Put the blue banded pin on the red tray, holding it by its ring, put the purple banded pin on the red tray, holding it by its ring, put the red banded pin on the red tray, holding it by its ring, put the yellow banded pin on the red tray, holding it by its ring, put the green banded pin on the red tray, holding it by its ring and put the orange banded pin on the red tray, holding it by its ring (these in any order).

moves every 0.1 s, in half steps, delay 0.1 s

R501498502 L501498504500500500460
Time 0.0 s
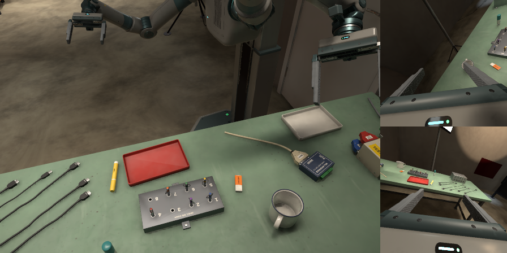C545 R377633523511522403402487486128e427666627 L590607380484550415419543540128e529532422

L494502500500504500460
L482506498503508501460
L459518494505518502460
L432528490510526503465
L409538485511536502500
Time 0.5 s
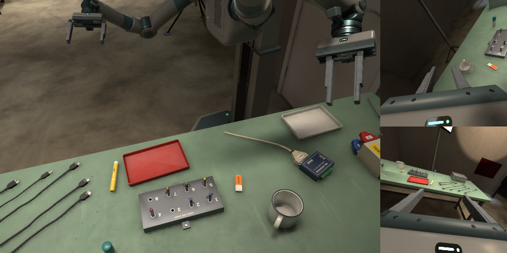C545 R377633523511522403402487486128e427666627 L584609379478552418422542547038e527533422

L395544482514542503500e467512502
L389548482514546503500e470514501
R503498503 L387550483515546505500e470514501
L387548483514548503500e468518499
L387548483515548505500
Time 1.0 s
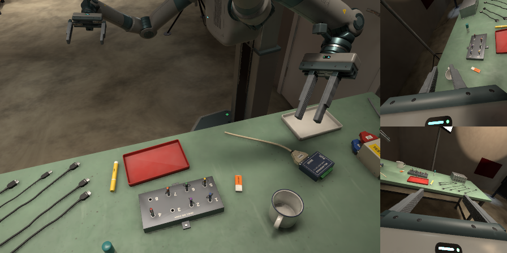C545 R377633523511522403402487486128e427666627 L562619375454559434440534572038e521536421

L385548484514548503500
L387550483515546505500
L387550483514546503500
L387548483517546504500
L387548483516546503500
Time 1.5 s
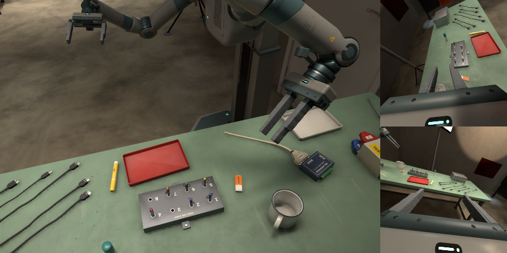C545 R377633523511522403402487486128e427666627 L539630371434563459467524591038e515542420

L389548482514546503500
L389548484514546503500
L389548484515546505500
L389546484515546505500
L389548482515546505500
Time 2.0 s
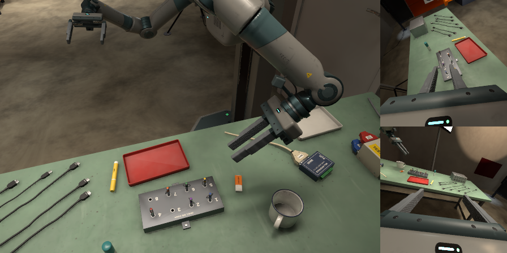C545 R377633523511522403402487486128e427666627 L516640366424564490498513599038e511551417

L389546482514546503500
L389546482512546504500
L393546483512544504500
L398544485512542504500
L413536486512536504500
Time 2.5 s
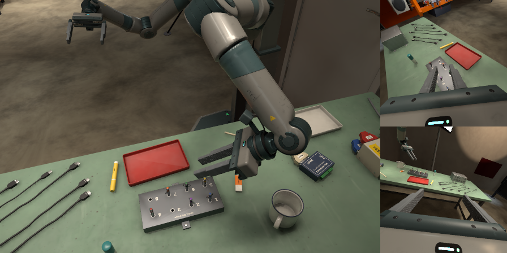C545 R377633523511522403402487486128e427666627 L493650362424561521530503595038e509565411

L434528491508528503500
L459516494505516502500
L480506499
hold
L499496503498500501500
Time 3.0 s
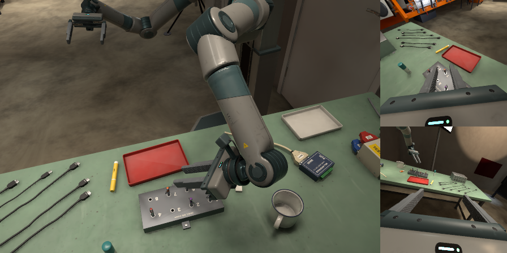C545 R377633523511522403402487486128e428666627 L484654361427559534542499591038e509573408

hold
R501498502
L501500502
L496508506
L488522509
L477544513
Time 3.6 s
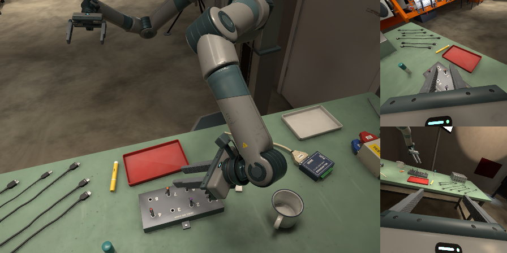C545 R377633523511522403402487486128e427666627 L484655361427559533542500591038e508574409

L466564517
L459578522
L457582523
L461576521
L467568519
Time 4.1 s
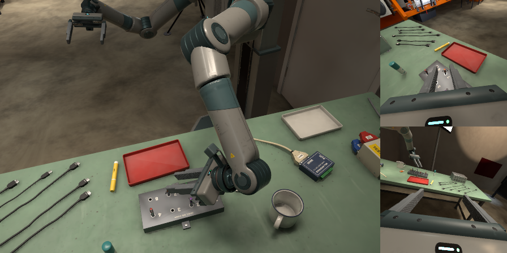C545 R377633523511522403402487486128e427666627 L476669364427559534542500591038e504583409

L470558518
L476548516
L482536513
L488524509
hold
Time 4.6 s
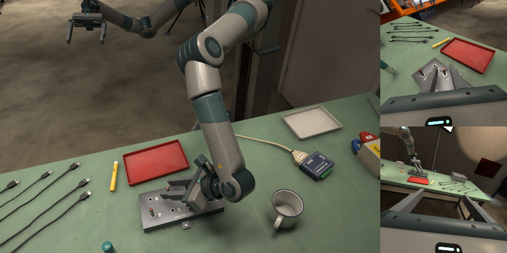C545 R377633523511522403402487486128e427666627 L471680367427559534542500591038e501589410

L499504503
hold
L501496504500502500476
L501496504
hold
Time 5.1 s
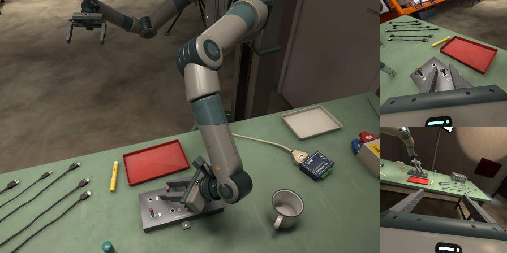C545 R377633523511522403402487486128e427666627 L470681367427559534542500591024e501590410

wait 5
L501496504
L502494506
hold
hold
hold
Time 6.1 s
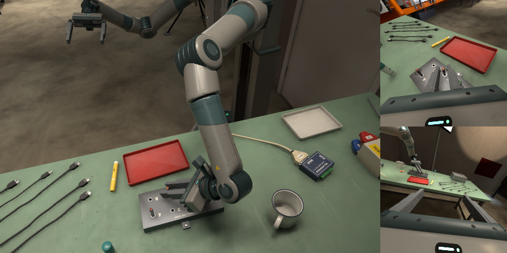C545 R377633523511522403402487486128e427666627 L470681367427560534542501591024e501589410

L502480506
L502464506
L502440506
L502426506
L499430509500500500500
L496448519499500498500
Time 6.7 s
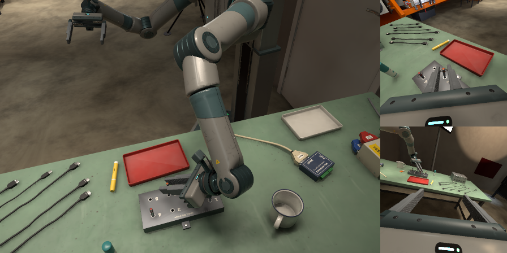C545 R377633523511522403402487486128e427666627 L470673367427560534542500591024e500582411

L487468544498500494500
L478482572496500491500
L466496603493500488500
L460508624492500484500
L458516631493502481500
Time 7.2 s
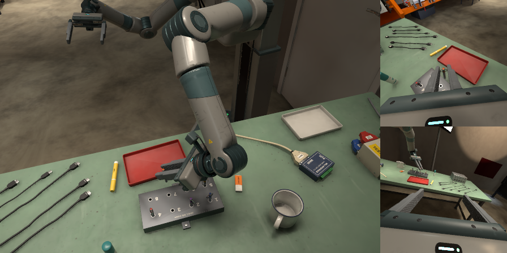C545 R377633523511522403402487486128e427666627 L466668379430564532541500591024e488571423

L460518626494502483500
L469516604494502485500
L480512576e453482563
L489506545498502494500
hold
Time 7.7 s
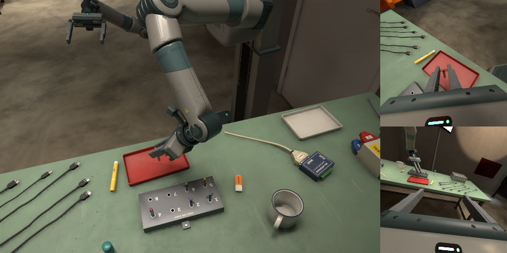C545 R377633523511522403402487486128e427666627 L459671400437572529542500591024e474566438

hold
hold
hold
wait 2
L501508502
L499520503
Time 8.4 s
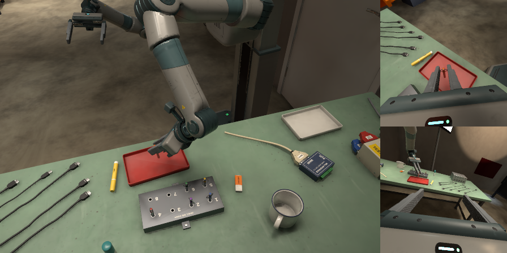C545 R377633523511522403402487486128e427666627 L459672402437572529542500591024e474566439

L495540504
L491554505500498500500e480558499
L483556511e465572515
L472550517499498498500e450576538
L463540521495500493500e443568558
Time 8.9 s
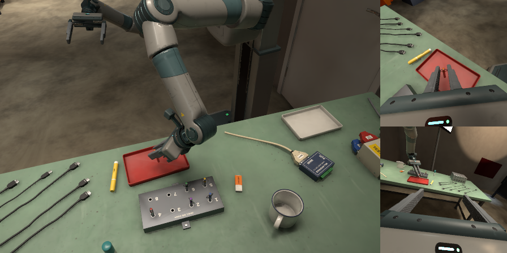C545 R377633523511522403402487486128e427666627 L457681403437572529542500591024e469576440

L459534522492500486500e443550571
L461532521489500476500
L468538518487500471500
L475528512486500473500
L482520509488500479511
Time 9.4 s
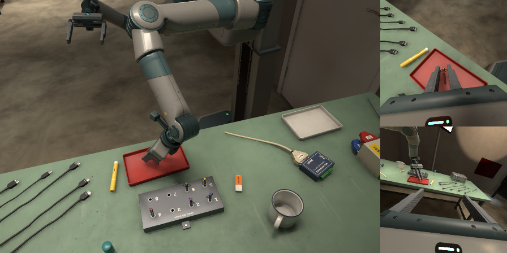C545 R377633523511522403402487486128e427666627 L449688406447581525542499591024e459583455

hold
L497504503
hold
hold
hold
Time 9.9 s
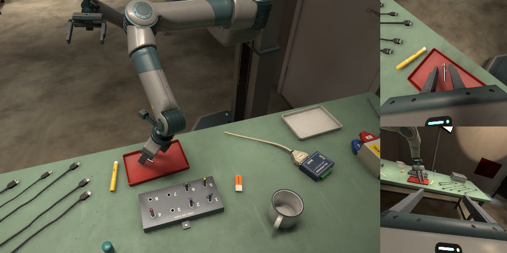C545 R377633523511522403402487486128e427666627 L447690407453586521542500591035e457584459

hold
hold
L502498499
hold
L502500499
L502500499
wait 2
L502488499
L504476499500498500500
